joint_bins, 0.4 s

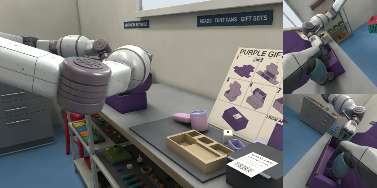R joints 95 39 -72 91 101 -60 -48, 737 -36 26, 0 10 -100, 2 100 10, 8, tips 22 38 153, 23 79 155, 8 55 93. L joints 100 47 -77 91 115 -59 -59, 737 112 52, 0 -16 -99, 1 99 -16, 0, tips 23 -46 151, 25 -69 153, 9 -55 79. Torso joints 392. Base. Camera 283 -1086 368, 44 86 -26, 88 -47 -6

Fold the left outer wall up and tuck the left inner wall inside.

128 128 128 128 128 128 128 29 127 127 127 128 128 128 128 128 128 125 128 130 127 131 130 125 0 129 129 129 128 126 129 128 128 128 128 128 128 128
